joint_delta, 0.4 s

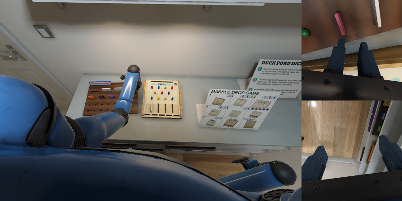R joints 55 -12 123 0 -112 0, 235 -438 127, 0 0 -100, 82 58 0, 94. L joints 7 24 72 -3 -95 -104, 578 294 87, 1 6 -100, 99 -11 0, 26. Torso joints 767. Base. Camera 94 20 876, 48 15 -87, 30 -95 0

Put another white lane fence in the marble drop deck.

L557579360523555613500 B500500500
